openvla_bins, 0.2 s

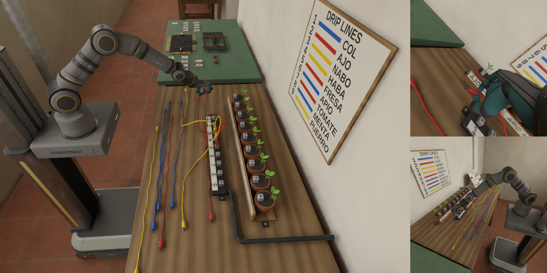R 0 -213 1182, 11 59 80, 96 -28 8, 1, tips 15 31 90, 15 51 91, 5 38 52. Base. Camera 1613, 0 -71 -70

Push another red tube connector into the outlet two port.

131 131 116 103 132 115 0 128 128 128 128 128 128 128 128 128 128 128 128
